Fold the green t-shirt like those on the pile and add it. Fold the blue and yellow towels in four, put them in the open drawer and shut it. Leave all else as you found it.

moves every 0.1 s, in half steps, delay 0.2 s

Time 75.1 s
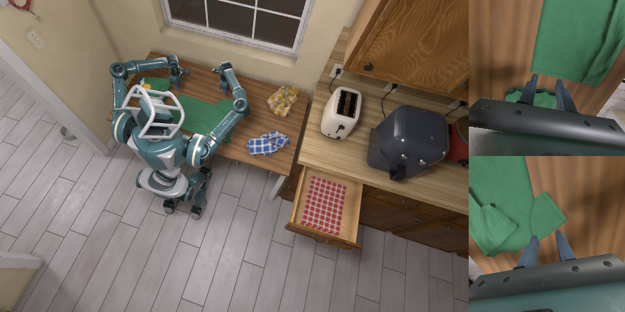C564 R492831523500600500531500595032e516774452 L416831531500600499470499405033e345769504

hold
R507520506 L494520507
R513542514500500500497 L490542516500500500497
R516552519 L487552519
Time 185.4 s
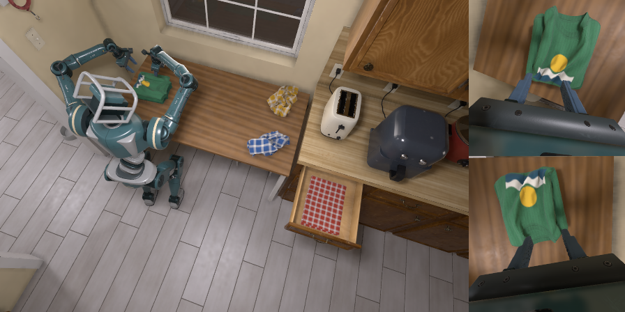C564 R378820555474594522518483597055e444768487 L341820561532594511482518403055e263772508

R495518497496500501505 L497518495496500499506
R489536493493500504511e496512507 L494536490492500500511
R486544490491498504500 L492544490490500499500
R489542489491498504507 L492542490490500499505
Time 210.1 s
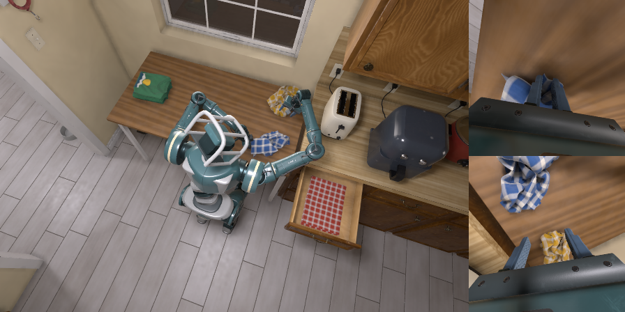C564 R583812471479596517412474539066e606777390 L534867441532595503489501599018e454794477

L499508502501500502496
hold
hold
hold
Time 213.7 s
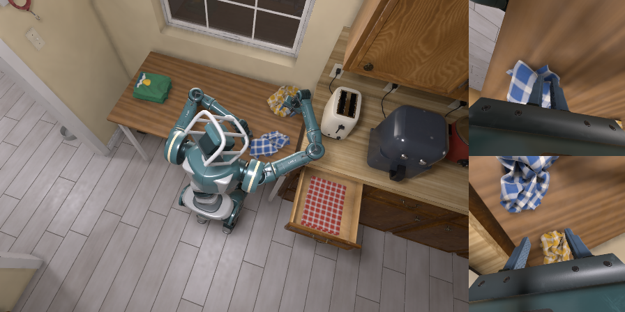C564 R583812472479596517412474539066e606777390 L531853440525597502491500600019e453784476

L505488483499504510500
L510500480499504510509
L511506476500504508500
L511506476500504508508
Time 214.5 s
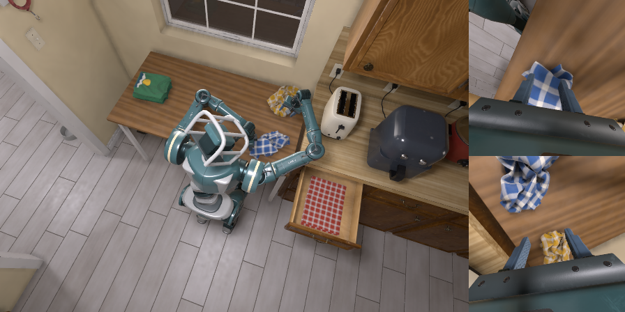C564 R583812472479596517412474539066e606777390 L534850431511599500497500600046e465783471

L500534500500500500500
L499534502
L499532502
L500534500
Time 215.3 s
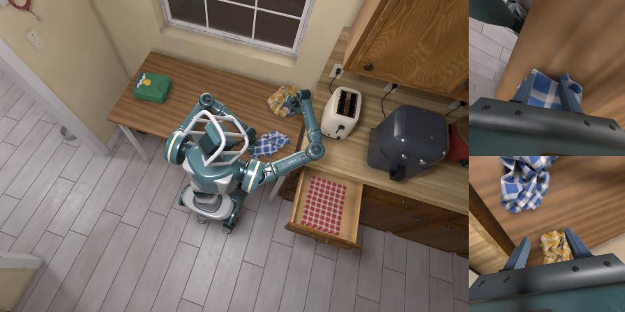C564 R583812472479596517412474539066e606777390 L534864431511599500498500600046e467790471

hold
L500500500
L500502500
L500506500
L500506500
L500506500
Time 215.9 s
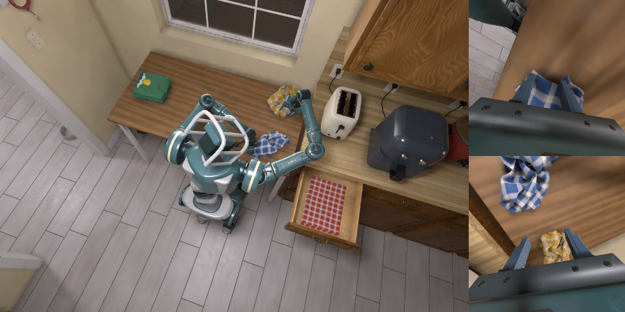C564 R583812472479596517412474539066e606777390 L534865431511599500498500600046e467791471

L500506500
L500508500
L502508501
L502506501
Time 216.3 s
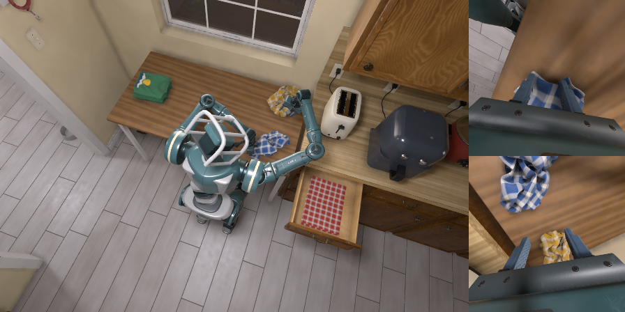C564 R583812472479596517412474539066e606777390 L534867431511599500498500600046e467792471

L500506500
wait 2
L500504500499500502492
hold
L500506500500500500500
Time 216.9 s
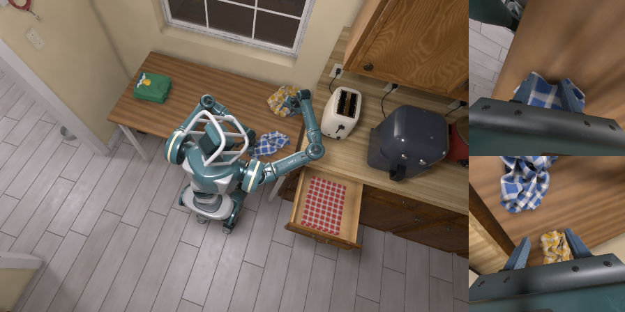C564 R583812472479596517412474539066e606777390 L534867431511599500498500600046e467792471

hold
L500506500500500500493
hold
hold
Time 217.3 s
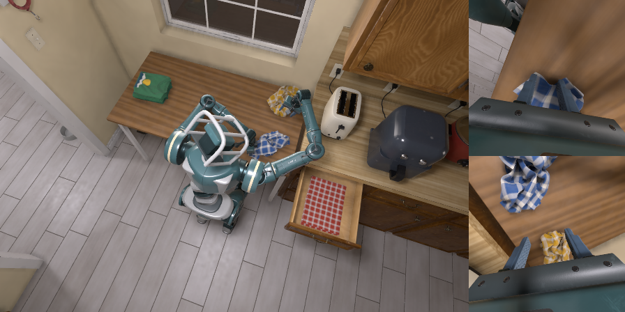C564 R583812471479596517412474539066e606777390 L534867431511599500498500600034e467792471

hold
L499504502500500500493
hold
L499506502
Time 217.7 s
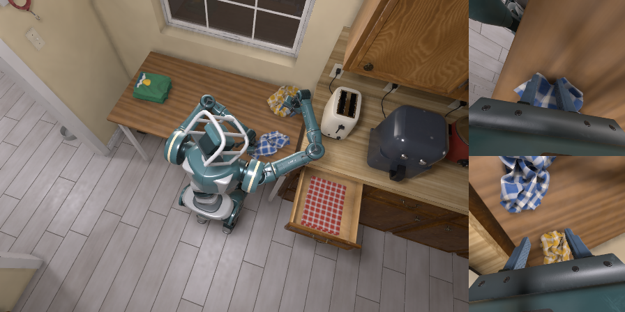C564 R583812471479596517412474539066e606777390 L534867431511599500498500600025e467792471

hold
L499506502500500500493
hold
hold
hold
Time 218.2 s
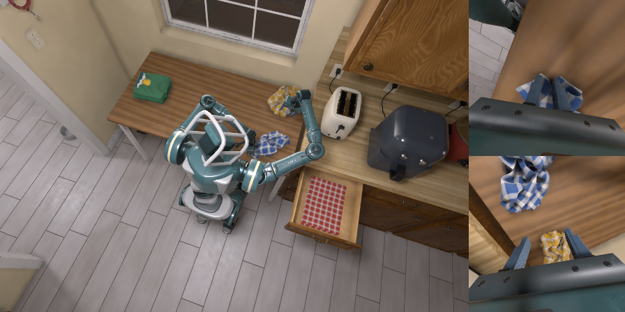C564 R583812471479596517412474539066e606777390 L535867431511599500498500600018e467792471

L499506502500498500492
hold
hold
hold
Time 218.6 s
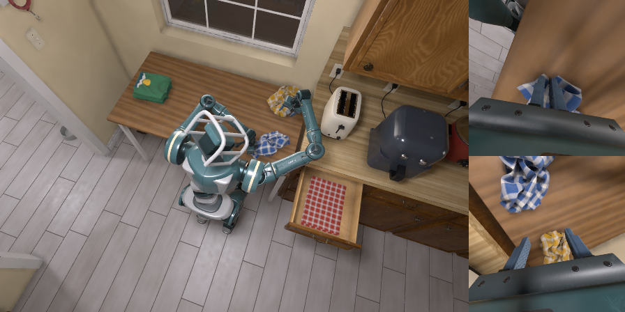C564 R583812471479596517412474539066e606777390 L535867431511599500497500600011e467792471

L500506500501500502495
L500506500501500502495
L498506499
hold
hold
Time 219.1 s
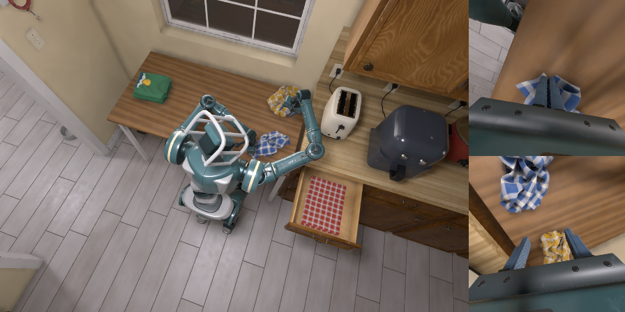C564 R583812472479596517412474539066e606777390 L535867431510599501497500600003e468792470

hold
hold
hold
hold
hold
hold
hold
hold
hold
hold
hold
hold
hold
hold
hold
hold
hold
hold
hold
L498508499
hold
L498506499
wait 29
R500500500499500502500 L497484505498496499500
R500500500501500502500 L497460510498492499500
R500500500501500502500 L499444512500488500500
R502500501501500504500 L499442510500488500500
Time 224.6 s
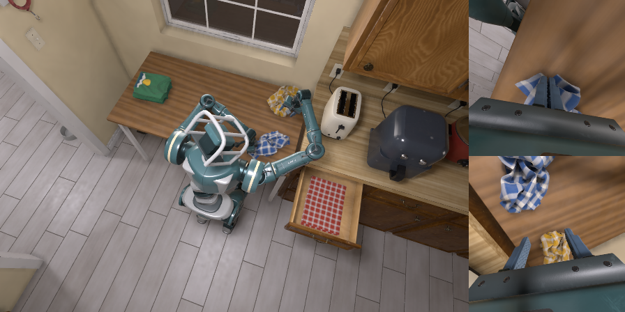C564 R583812472478596517412473539066e606777390 L534863432510599500495500600003e466790471

R502500501501500504500 L497442512500488500500
R500500500501500504500 L497442512500488500500
R500500500501500504500 L499444510500488500500
R500500500501500504500 L499444512500490500500
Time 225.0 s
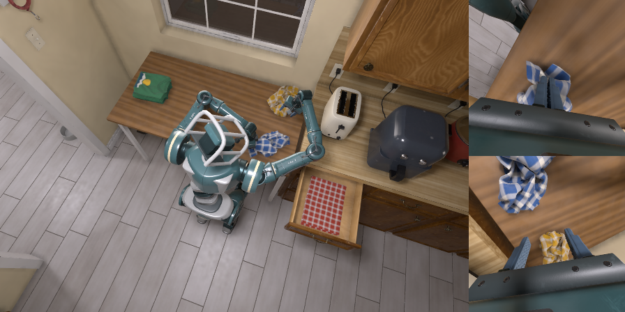C564 R583812472475595518413470539066e606777389 L534851434510599501485500599003e464783472

R497500495502498507500 L491444518499488498500
R492498490504498509500 L484444523499486496500
R491498487504498509500 L481444524500488494500
R489498487504498509500 L481444524498488493500
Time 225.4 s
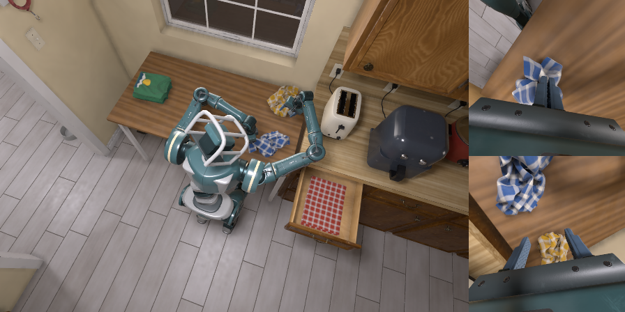C564 R582812471470593519414465537066e607779387 L532838438512599502476501597003e459777473

R489498487504496509500 L481446526497486495500
R489498487503496511500 L483446526499486496500
R491498487503498511500 L481444524499488496500
R491498487503498511500 L481444524498488493500
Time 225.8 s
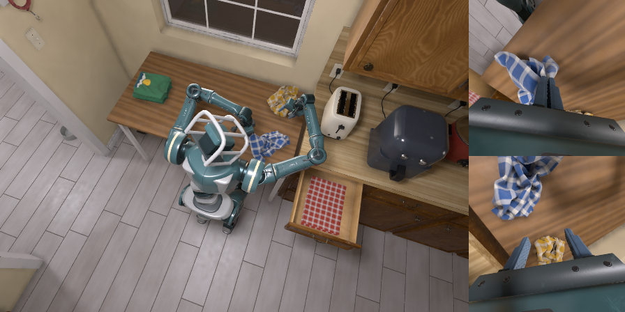C564 R580812468463590521416458534066e609781384 L528826443516599502467504594003e450772474

R491498487503498511500 L481444526498486493500
R491498487504496509500 L481444526497486495500e463474498
R491498487506496510500 L483444524499488496500
R489498487505498512500 L481444524500488494500
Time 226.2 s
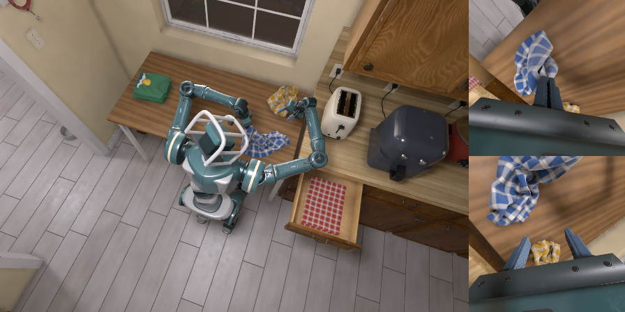C564 R578811465456587523419450532066e610783380 L524814449520598502458507591003e442768475

R489498487503498511500 L481444526498486493500
R491496487503496511500 L481444526497486495500
R491496487503496511500 L481444526499486496500
R492498485504498509500 L483444526500486494500
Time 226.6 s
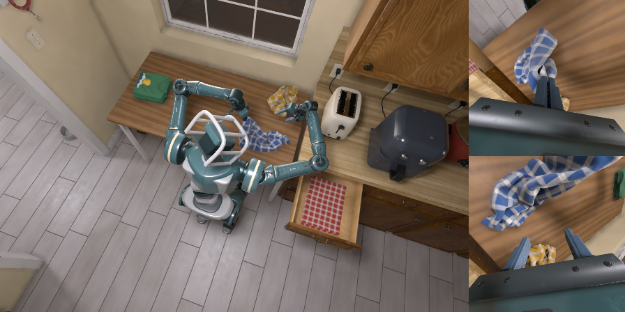C564 R576811462448582524423443528066e611785376 L520802454524597503450510586003e435764474

R491498487504498509500 L481444524498488493500
R489498487503496511500 L481444526498488493500
R483498487503498511500 L477446523500486492500
R474500487503498511500 L474448520499486489500e463482490
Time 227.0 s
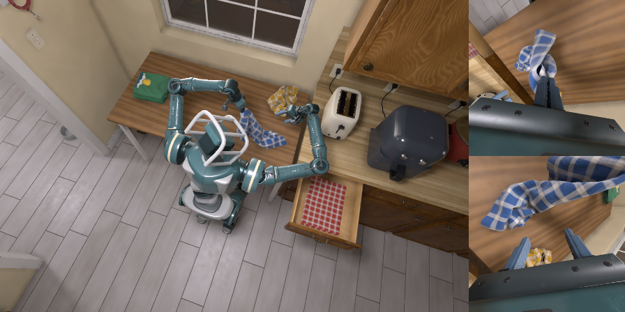C564 R574810459441577525427436525066e612787373 L516790460529596504443514581003e430761473

R470500488503498513500 L473448518499486489500
R472500490503498513500 L473448518499486489500
R474500489503500513500 L473450518499486487500
R472500488503500513500 L473450518499486487500
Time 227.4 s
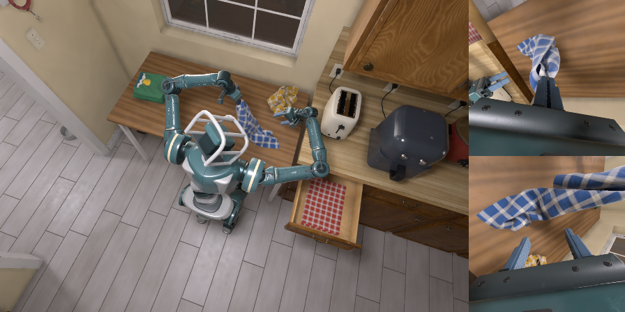C564 R568810457434571526433429522066e612789370 L510778464536593507436519574003e422757471

R470500488503498513500 L473448518501488488500
R472500488503498511500 L474448518501488490500
R472500488503498511500 L473450518499486489500
R472500488503498513500 L473450518499486487500
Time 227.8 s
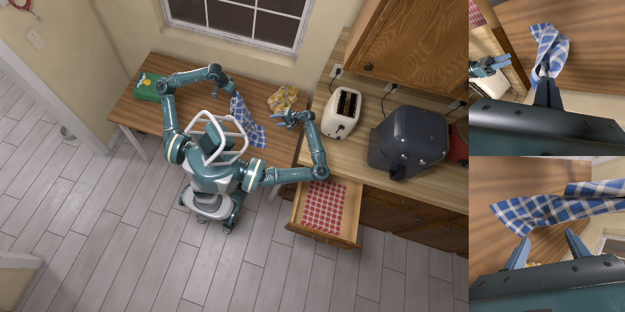C564 R562810454428564527440423520066e613790366 L505767468543590511431525568003e416756469

R472500488503498513500 L472448519499486487500
R473500486503498513500 L472448519499486487500e475488485
R473500486505498514500 L473448518499486487500e477486484
R472500488503498511500 L473448518499486487500e481488485
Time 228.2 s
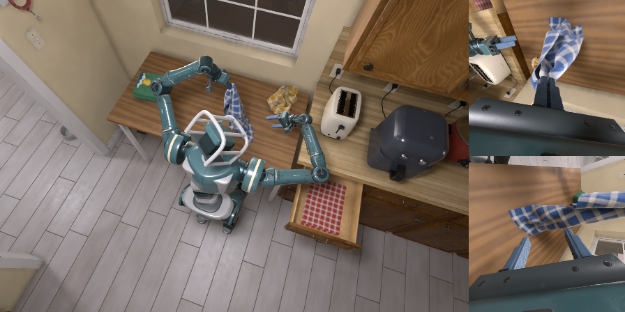C564 R556810452422556528447417518066e613792364 L499756472550585515427533560003e410754467

R472500488503500511500 L473448518501486490500
R474500489503500511500 L474452518501488490500
R484500491502498509500 L484470512500492492500
L495490505
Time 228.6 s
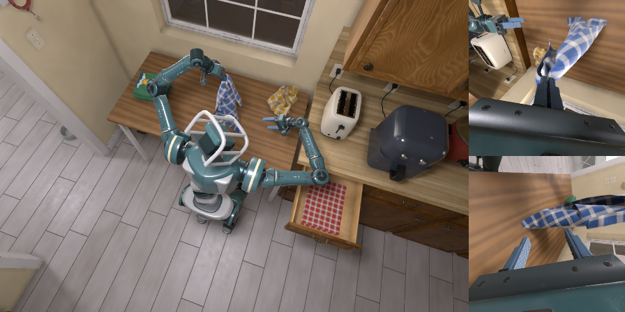C564 R550810449417548529454412515066e613794361 L493745476555581520424539552003e407752464

R502500501500500500500
R502500501
hold
L500500500
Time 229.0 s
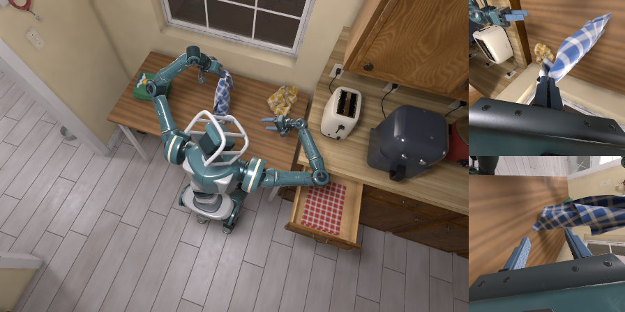C564 R549810449416547528456412515066e613794361 L492744477556580520424540551003e406752464

hold
hold
hold
hold
